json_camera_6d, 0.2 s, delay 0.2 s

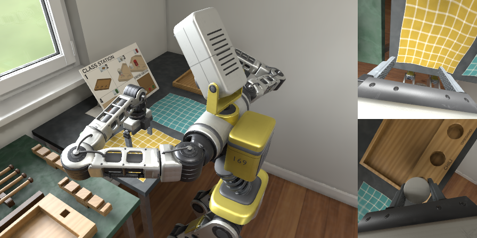R 207 -247 1449, -10 50 86, 97 -13 19, 52. L -151 83 987, 0 80 60, 53 -51 68, 110. Base. Camera 1660, 0 -80 -60
{"right": {"position": [0.207, -0.247, 1.449], "rotation": [-0.207, -0.855, 0.476, 0.974, -0.132, 0.185], "gripper": 0.052}, "left": {"position": [-0.151, 0.083, 0.987], "rotation": [-0.850, -0.314, 0.424, 0.527, -0.508, 0.681], "gripper": 0.110}, "base": [0.000, 0.000, 0.000]}

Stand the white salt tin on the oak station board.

{"right": {"position": [0.207, -0.229, 1.467], "rotation": [-0.212, -0.858, 0.468, 0.972, -0.135, 0.192], "gripper": 0.033}, "left": {"position": [-0.150, 0.083, 0.986], "rotation": [-0.850, -0.314, 0.423, 0.527, -0.508, 0.681], "gripper": 0.110}, "base": [0.000, 0.000, 0.000]}
